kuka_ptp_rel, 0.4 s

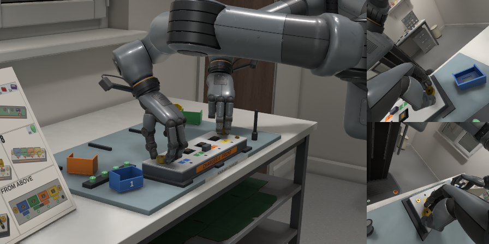R joints 90 66 -93 109 135 -56 -73, 478 -92 66, 0 0 -100, -40 91 0, 23, tips 16 31 123, 26 70 125, 6 70 125, -13 40 59. L joints 86 57 -89 94 124 -102 -134, 492 199 65, 0 1 -100, 99 -11 0, 24, tips 17 -27 124, 26 -69 125, 6 -67 125, -13 -40 60. Torso joints 514. Base. Camera -139 1297 476, 45 -85 -26, -88 -48 4

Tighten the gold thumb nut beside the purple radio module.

R: PTP_REL {A1 -1.84, A2 -16.20, A3 5.32, A4 -15.56, A5 -3.27, A6 -31.15, A7 -36.11}
R: GRIP(26.1)
R: SET_thumb({thumb_x 0.0, thumb_y -5.5, thumb_z 0.0})
R: SET_index({index_x 0.2, index_y -1.4, index_z 0.0})
R: SET_middle({middle_x 0.0, middle_y -1.4, middle_z 0.0})
R: SET_ring({ring_x 0.1, ring_y 0.0, ring_z 4.9})
L: PTP_REL {A1 -2.23, A2 12.36, A3 0.43, A4 4.37, A5 10.72, A6 21.83, A7 33.13}
L: GRIP(25.8)
L: SET_middle({middle_x 0.0, middle_y -2.3, middle_z 0.0})
L: SET_ring({ring_x 0.2, ring_y 0.1, ring_z 6.7})
